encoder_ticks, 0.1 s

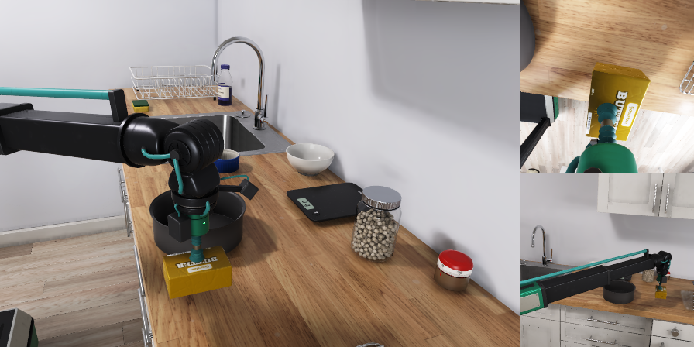R joints 47 96 291 265 0 -96 -70, 756 -750 1026, 0 0 -100, 40 -92 0, 0. Torso joints 604. Camera 642 -1285 1420, 34 85 -41, 93 -36 4
2580,3144,291,265,2049,951,1247,0,604

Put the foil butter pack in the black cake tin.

2572,3156,289,262,2049,940,1247,0,604
